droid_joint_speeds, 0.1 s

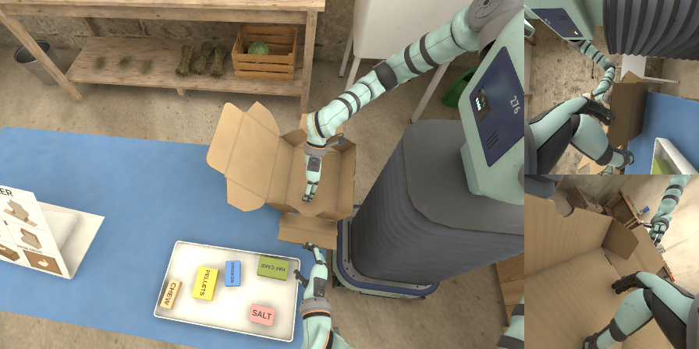R joints 32 20 -44 93 73 -74 -23, 407 10 813, 16 1 -99, 0 100 1, 81, tips 13 -7 102, 18 89 104, 3 89 105. L joints 55 77 -97 91 0 62 -15, 409 263 889, 49 -56 -67, 33 83 -45, 55, tips 13 -6 105, 18 -73 105, 3 -73 105. Torso joints 300. Base. Camera 440 425 1616, 13 -47 -87, -99 -14 -7

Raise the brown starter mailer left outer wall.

[0.00, 0.00, 0.00, 0.00, 0.00, 0.00, 0.00, 0.00, 0.000, 0.000, 0.000, 0.000, 0.000, 0.000, 0.000, 0.013, -0.008, 0.00, 0.00, 0.00, 0.00, 0.00, 0.00, 0.00, 0.32, 0.000, 0.000, 0.000, 0.000, 0.000, 0.000, 0.000, 0.000, 0.000, 0.000, 0.000, 0.000, 0.00]
